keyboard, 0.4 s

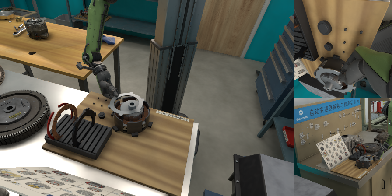R -96 534 602, 69 -6 -72, 3 100 -5, 0, tips 15 38 124, 17 51 125, 6 44 71, -10 40 63. Base. Camera 617, 5 66 75, 100 -7 0

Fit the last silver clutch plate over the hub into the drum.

> d9 r8 s3 i2 e2 l6 thumb 1 13 -6 index 2 -10 -6 middle 0 0 -5 ring 0 0 -5
